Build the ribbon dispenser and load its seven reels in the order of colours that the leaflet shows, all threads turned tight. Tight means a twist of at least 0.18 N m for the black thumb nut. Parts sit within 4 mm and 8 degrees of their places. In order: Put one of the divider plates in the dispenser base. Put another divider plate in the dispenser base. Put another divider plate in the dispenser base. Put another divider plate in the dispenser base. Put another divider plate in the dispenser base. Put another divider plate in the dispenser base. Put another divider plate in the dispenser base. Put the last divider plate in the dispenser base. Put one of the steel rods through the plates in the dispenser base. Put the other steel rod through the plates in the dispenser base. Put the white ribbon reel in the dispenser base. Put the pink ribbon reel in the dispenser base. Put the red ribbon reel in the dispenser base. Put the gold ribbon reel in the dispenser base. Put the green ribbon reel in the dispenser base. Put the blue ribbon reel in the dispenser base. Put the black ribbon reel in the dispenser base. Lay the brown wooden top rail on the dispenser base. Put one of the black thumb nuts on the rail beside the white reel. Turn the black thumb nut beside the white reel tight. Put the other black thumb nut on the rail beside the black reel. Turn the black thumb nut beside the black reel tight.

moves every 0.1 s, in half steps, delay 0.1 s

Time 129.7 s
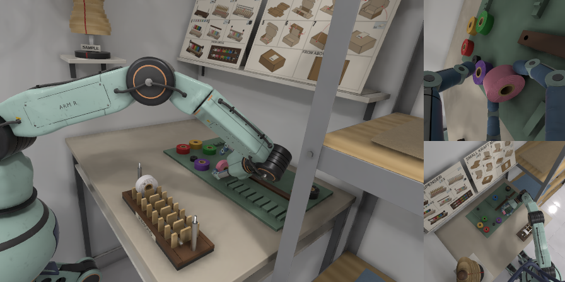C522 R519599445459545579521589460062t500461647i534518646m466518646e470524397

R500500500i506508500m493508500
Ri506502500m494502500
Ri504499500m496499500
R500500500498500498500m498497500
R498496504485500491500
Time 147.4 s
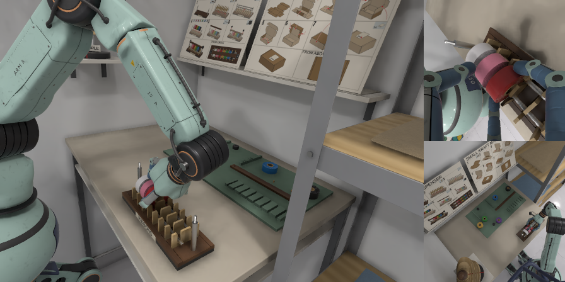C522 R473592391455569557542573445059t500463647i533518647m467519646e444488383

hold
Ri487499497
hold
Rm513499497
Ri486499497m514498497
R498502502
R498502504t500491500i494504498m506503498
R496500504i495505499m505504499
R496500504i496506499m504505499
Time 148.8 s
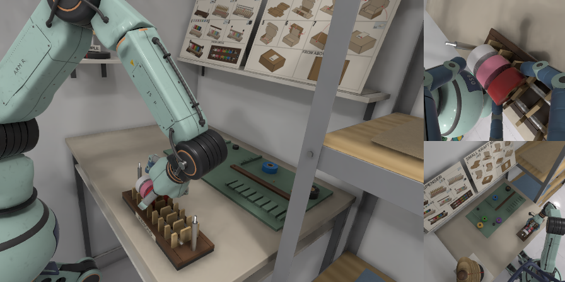C522 R472592392455569557542573445080t500449647i538528646m462527646e444487383

Ri504503500
Ri504497500
R500492500i503496500m499499500
R500474502
R501454514498498498500t500505500i496496500m504497500
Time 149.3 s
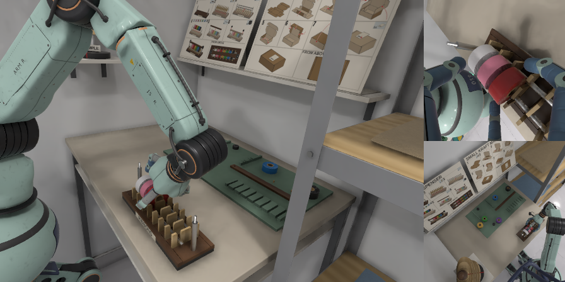C522 R472591392455569557542573445086t500449647i544527646m456526647e444487383

R506440548496494494500
R511438585491490493500t500505500i496497500
R513454613485486489500t500504499i495496500m505497499
R517474627483482483500t500501500i499499501m501499500
R517488635482478479500i499499500m501499500
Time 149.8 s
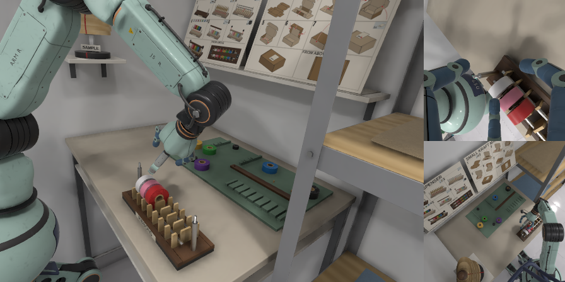C522 R475577412456577546552564443074t500455646i539523646m461523646e433479394

R517498635482476477500
R517506635482474475500
R517512633482474471500
R517516633482474471500
R517520633483474469500
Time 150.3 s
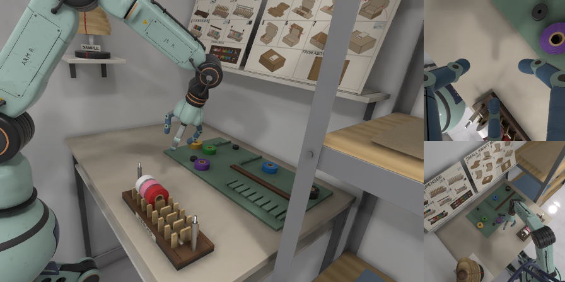C522 R480579447467592521577539449074t500455647i539522646m461522647e427478409

R517526635485474469500
R515528631488476471500
R515532629492476473500
R517536629494478474500
R517542627494482476500
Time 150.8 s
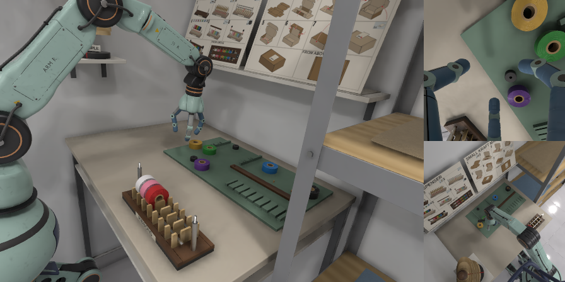C522 R484586483489599503594511467074t500455647i539522646m461522647e430486426

R515548613496486480500
R512550577
R507542542
R505524516
R502508502
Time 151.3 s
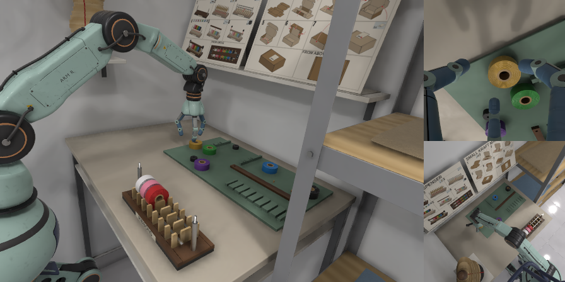C522 R487597504500600500597500474074t500455647i539522646m461522647e434501443

hold
hold
R500518498
R500532498t500505500i496498500m504498500
R500540498
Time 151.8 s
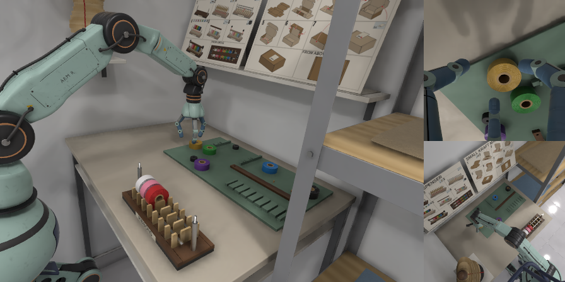C522 R487600504500600500597500474074t500455647i539522646m461522647e434502443

R500534500t500505500i496498500m504498500
R500522500t500505500i496498500m504497500
Rt500501500i499499500m501499500
Rt500507498i491495498m509495498
R500496498t500514496i481489494m520489494
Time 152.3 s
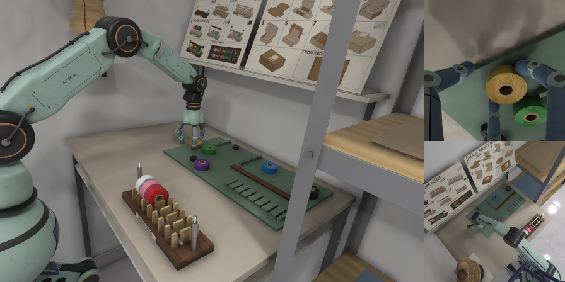C522 R487605504500600500597500474063t500461647i535520646m465520647e436504445

R503480492500500502500t500520493i473485490m527485489
R510460477502504506500t500513496i477489492m523489491
R524450446508514521500t500490503i499504501m500504501
R537450419513524539500t500485505i500505502m500507502
R546460406518530551500t500484505i499506502m500508502
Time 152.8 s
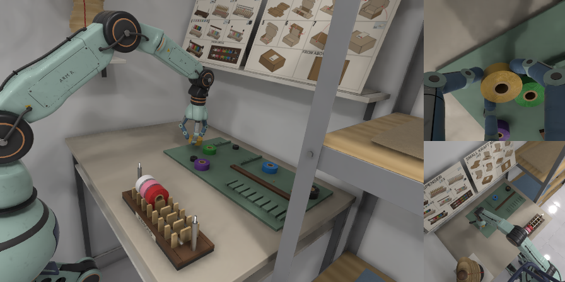C522 R490597496489599505594511467051t500471644i534514646m466512646e437501440

R548470404525534554500t500495502i497506501m502506501
R546480404531536554500i495505500m504505500
R546486404534534551500t500503499
R546494400536534551500i495501499m505502499
R548500396538534547500i495499499m506500499
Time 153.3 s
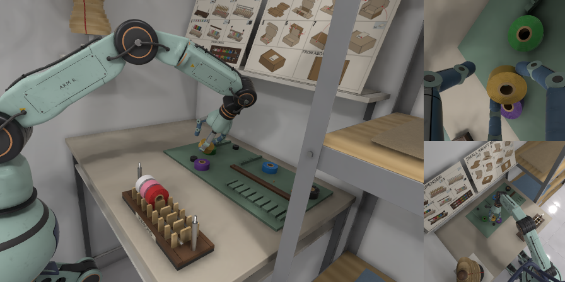C522 R502590471452579538563561452063t500463647i534522648m466522648e454506422

R545512392540534541500m506499499
R542522396537530535500i494497498m506497498
R532534423526520524500m507497498
R520540452513510513500i493496498m507496498
R506536479m508497498
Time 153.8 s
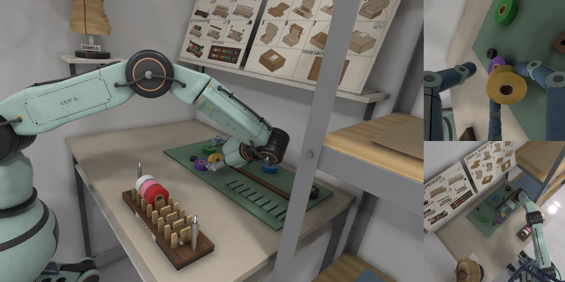C522 R512594448446547570529588463061t500464646i534521647m466521647e468521402

R501528494i492497498m508496498
R505516494i492497498
R509506487500500500500i491498498m508498499
R511506485m509500499
R511504487t500493500i497503499m503504500
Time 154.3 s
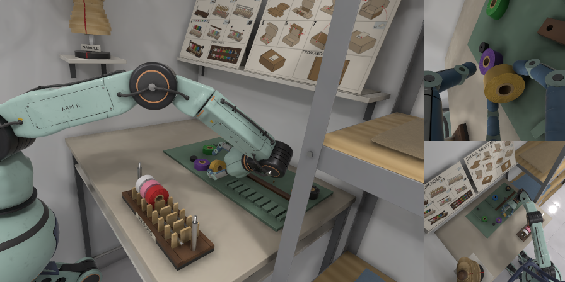C522 R514598444446546571528589464058t500464646i534517646m467516646e471527399

R507502491t500488500i503507500m497508500
Ri504509500m495510500
Ri505508500m494508500
Ri506503500m494503500
Ri505500500m496500500
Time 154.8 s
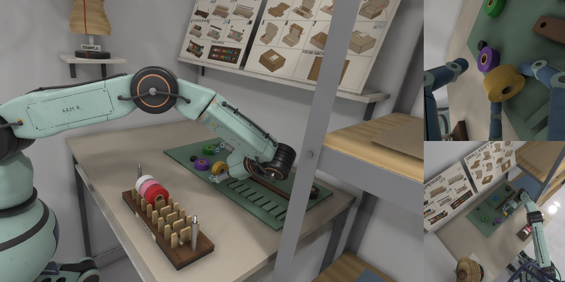C522 R515599443446546571528589464077t500452646i538526646m462526646e472529398

R500500500498500498500m497498500
R496496504487500489500
R495490506474500480500
R493488509468500475500
R493490509468500477500
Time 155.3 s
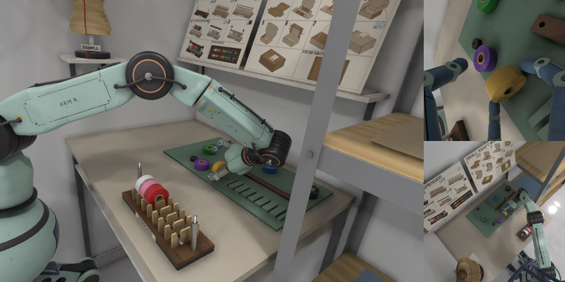C522 R515598444451559564536581453080t500452646i542525646m458524646e469522400

R496492504479500484500
hold
hold
hold
R502502502500502502500t500506500i495496500m505497500
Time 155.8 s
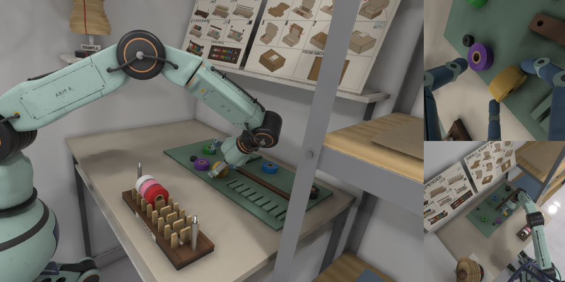C522 R514597444458571556543570444080t500452646i542525646m458524646e463512404

Rt500503500i497497500m504498500
R502502502t500513498i484490497m516491497
Rt500505500i496498500m504498500
Rt500504501i496498501m504498501
Rt500503500i494498500m506497500
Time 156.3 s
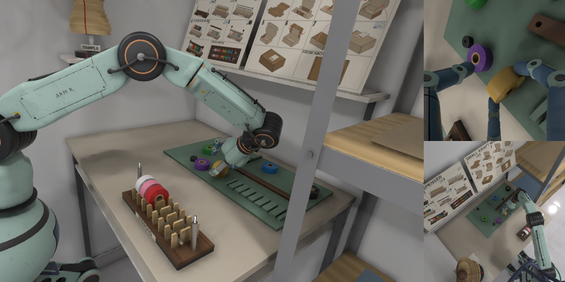C522 R515598445458571557542571443062t500462646i535519646m465519646e464513404

Rt500514496i480489494m521489494
R500498498t500523492i469483487m531483486
R495482488t500515495i475488490m525488490
R486466473502500500500t500489504i500504501m500505501
R471460442504500504500i499511502m499509502
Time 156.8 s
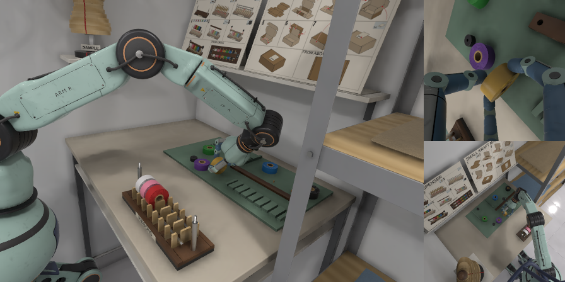C522 R514595443458571557542571444042t500480641i533509645m467509645e463512403

R459464411509498507500t500484505i499512502m499510502
R453470394511498509500t500495501m502507501
R449472388513498511500i497504500m503506500
R447476390515498513500m504504500
R447478392515496513500m504501499
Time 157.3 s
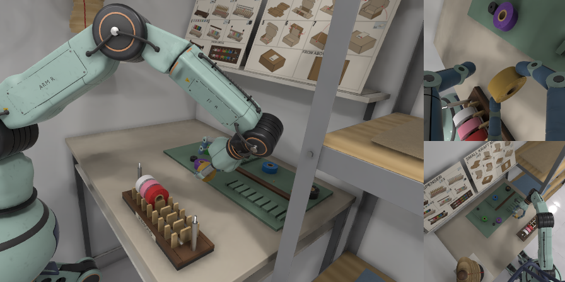C522 R502586418453562563538579451063t500463647i534522647m465522647e458502392

R445478392515496513500i496499500m505499499
R439478393513496513500i496498499m505497499
R433478399511498513500i495497499m505497499
R432484409511498509500i495496499m505496499
R445504436506496505500i495496499m506496499
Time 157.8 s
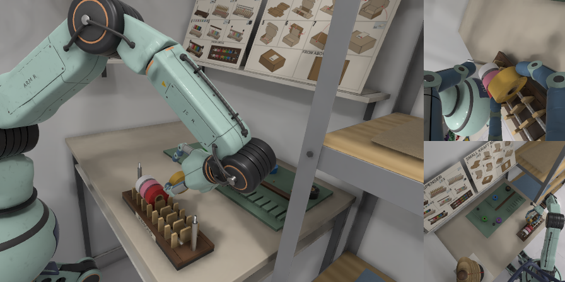C522 R486580390447548570529588462063t500463647i534522647m466522647e455499377

R463524469502496504500i494496499m506496499
R483522489
Rm507497498
Ri493498498
hold
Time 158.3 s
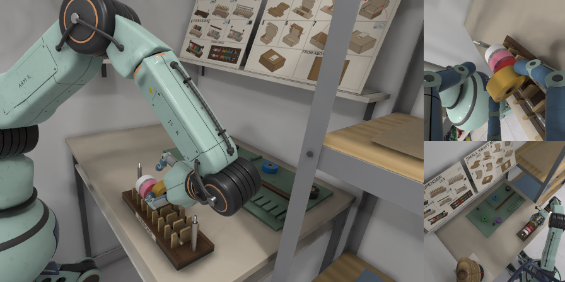C522 R479582384445545570528589465060t500463647i534519647m467519647e454499373

Ri492498498m507498499
R500502500502500502500
R502508496506502505500m508499499
R505514494511502509500i491499499
R503514494509500507500
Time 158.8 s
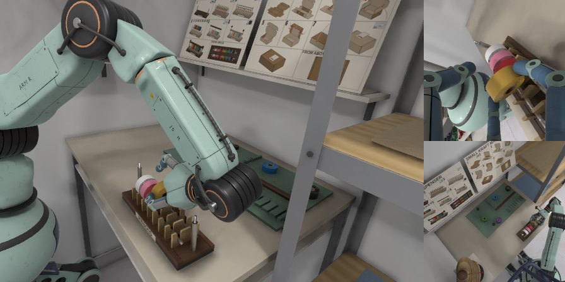C522 R479583383444542572526591467060t500463647i534518647m466518647e455500372

R502512498m509499498
R502510500498500498500i491499498
R500510500493500493500m510499498
R494510504483500485500i490499498
R489512513472502480500
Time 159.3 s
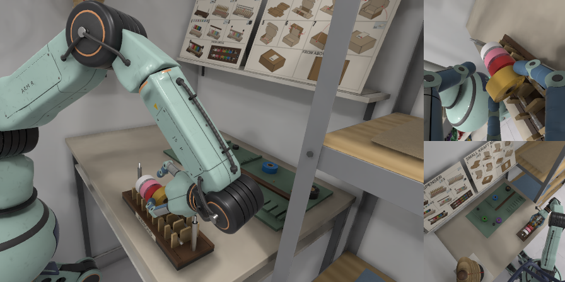C522 R480587383445543571527590466060t500463647i534518647m467518647e457504370

R487514517470500476500m510499498
R489518515470500476500i489499498
R493516509478500482500m511499498
R496510504487500489500
R500506502
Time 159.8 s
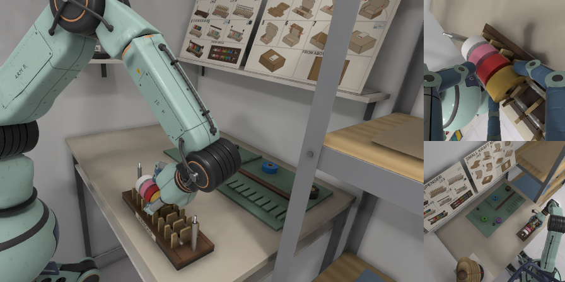C522 R477592386455567559542574447060t500463647i533519647m467518647e448491379

hold
Ri488499497m512499498
hold
Rt500494500i494502498m506503498
R498500502t500491500i497504499m503505499
Rt500494500i496503499m504504499
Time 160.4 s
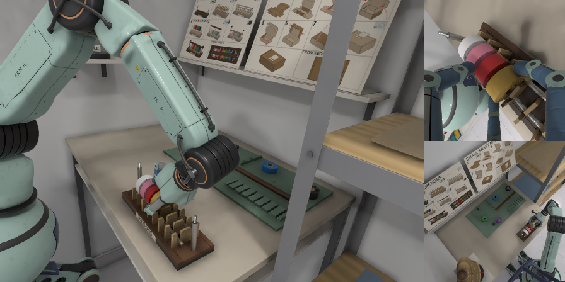C522 R477592386456569558543572446062t500460647i534519646m466519646e447490379

R498500502t500491500i503507500m497508500
Rt500493500i505507500m495508500
Ri507507500m493508500
Ri507503500m493503500
Ri506500500m494499500
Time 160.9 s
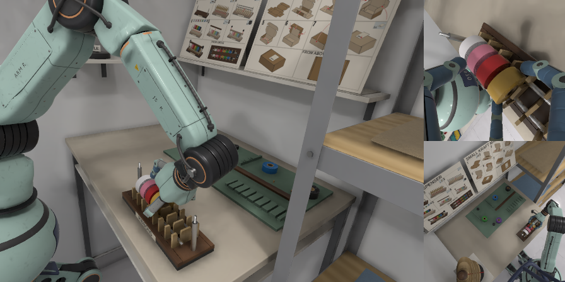C522 R477592386456569558543572446081t500449647i539527646m461528646e446490380

R500496500i504498500m496497500
R500480502
R501460508t500505500i496496500m504496500
R509442539496500496500
R518434575491500493500t500505500
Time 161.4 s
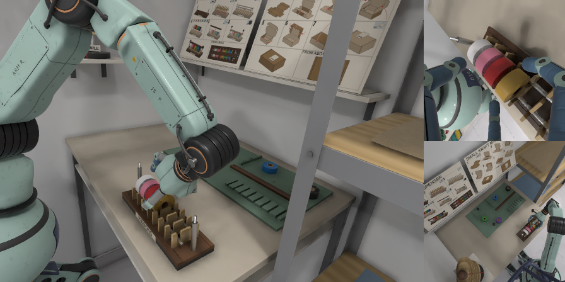C522 R477586388456569557543572445081t500451647i542524646m458524646e444488381

R525448604485500489500t500503500i496497500m504497500
R528472620483500487500t500509499i489494499m511493499
R531488630481500484500t500501500i500500501m500500501
R531498630478500482500m498501500
R531504630476500480500i505503501
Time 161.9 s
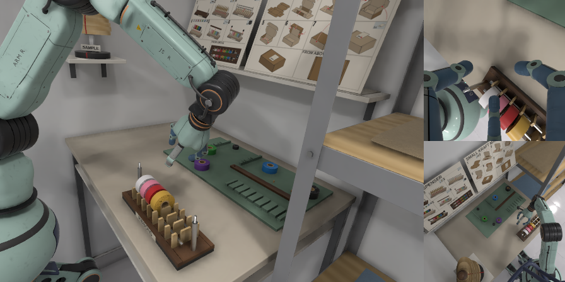C522 R485577418465582544551557435066t500458646i535520646m465520646e433480396

R531510632474500478500t500498500
R531516630474500478500m499501500
R531518632474500476500
R533522630476500476500
R531528630476500478500
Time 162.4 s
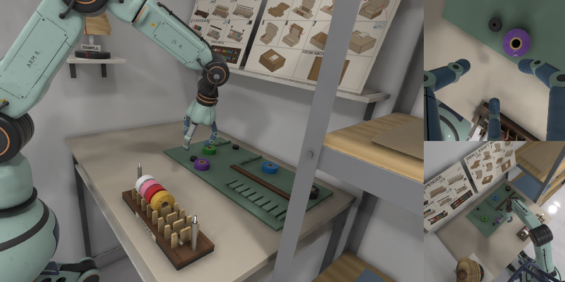C522 R493581453482596522560528425073t500455646i539522647m461522646e431481411

R531532630478500480500
R533536628480500482500
R532542624483500483500
R530548616487500487500
R521550585493500491500
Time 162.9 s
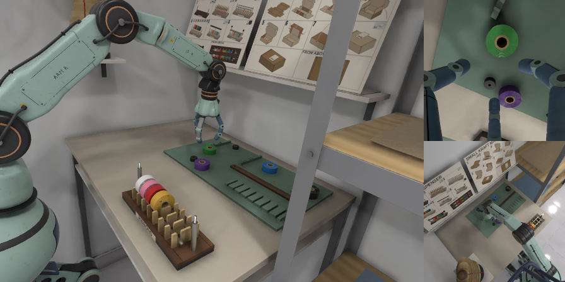C522 R502590486497600502563504422073t500455646i539522647m461522646e438495431

R512546549
R506528520
hold
R502502500
hold
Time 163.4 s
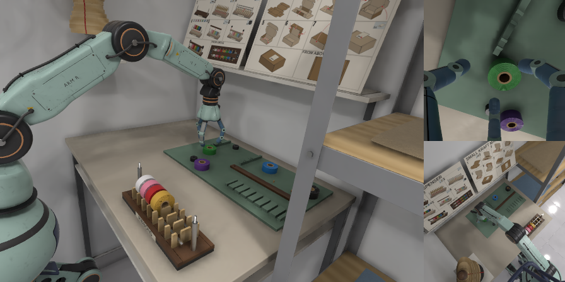C522 R504597495500600500563500422073t500455646i539522647m461522646e442506440

R500504500
R500516498
R500530498t500505500i495497499m504497500
R500536498
R500534500t500505500i495497500
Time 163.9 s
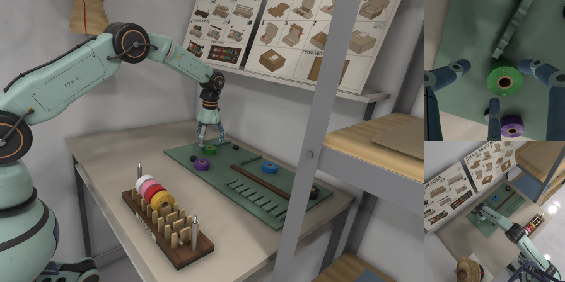C522 R504602495500600501563500422070t500457647i537521647m463521646e443507440

R500520500t500505500i496498500m504498500
Rt500503500
Rt500511497i486492496m515492496
R500498498t500518494i476486491m525486491
R501482490502500504500t500517494i475487490m526486490
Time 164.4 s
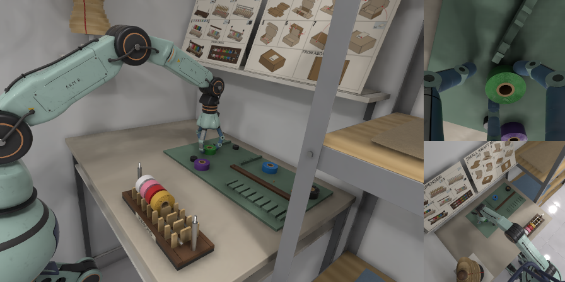C522 R504605495500600501563500422056t500467645i533517646m466517646e443509441

R504464474509500507500t500493503i499504501m502503501
R511458439524500520500t500486505i500506502m502508502
R517458410541500535500t500485505i500507502m502508502
R522466400552502542500t500495501i497506500m503505500
R522476404554502544500i496505500
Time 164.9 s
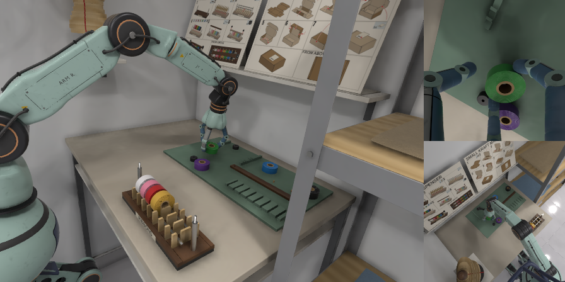C522 R506596481482596522560529425061t500463647i535518647m466519648e446502430

R522484406554502544500i495503499m504501499
R524490404556502544500t500501500i495501499
R524500398556502544500i495499499m505499499
R521510396551500540500i494498499m506498499
R517522418539500529500
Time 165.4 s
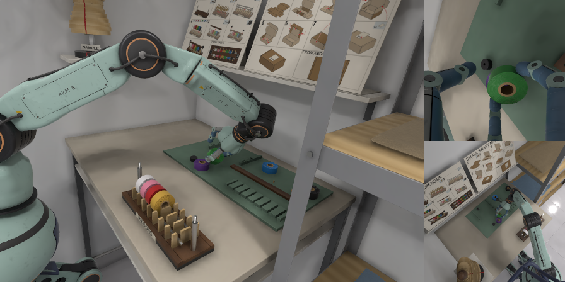C522 R511592456452561563537580452062t500463647i534522647m466521647e462512409

R510530447521500516500i493497499m506497499
R502530476509500507500m507497499
R501524492i493496498m507497498
R505516492500500502500i493496498m508497498
R509510487i492498498
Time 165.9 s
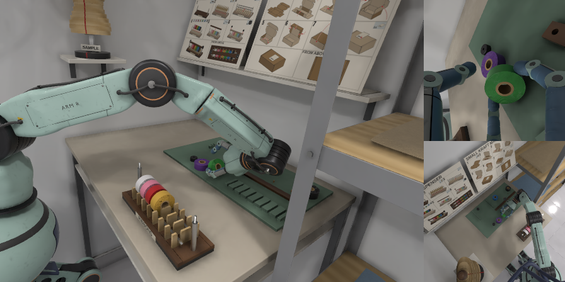C522 R513598446446546571528589464059t500464647i533518647m466517647e471526400

R511506485m509500499
R511504487t500494499i497505499m503504499
R507504491t500488500i504509500m497509500
Ri505510500m495509500
Rt500493500i506508500m495508500
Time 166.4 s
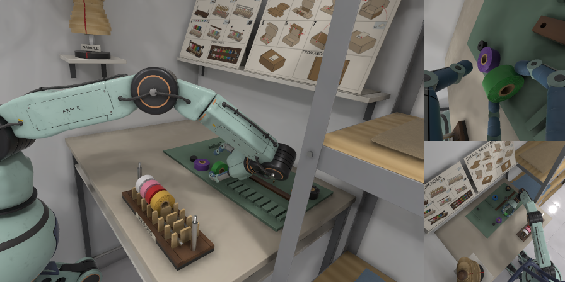C522 R515599443446545571528589464068t500456647i535521646m465521646e472529398

Ri506503500m494503500
Ri504499500m496500500
R500500500498500498500m497498500
R498498502491500493500
R497494506481500486500
